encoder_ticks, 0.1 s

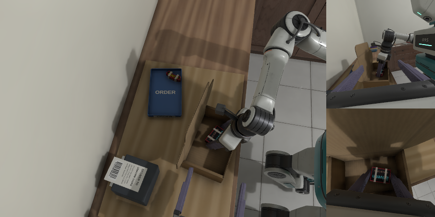R joints 109 8 -99 93 -90 90 108, 478 -5 32, 31 -14 -94, -41 -91 0, 74. L joints 47 47 -18 86 -45 88 -59, 469 181 179, -6 -99 -13, -100 6 0, 128. Torso joints 200. Base. Camera 523 367 917, 16 -44 -89, -97 -25 -5
3290,2134,926,3108,1022,3069,3282,74,2581,2587,1848,3021,1531,3051,1378,128,200,0,0,2048

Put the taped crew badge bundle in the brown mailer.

3290,2135,926,3109,1022,3069,3281,83,2581,2587,1848,3021,1531,3051,1378,128,200,0,0,2048
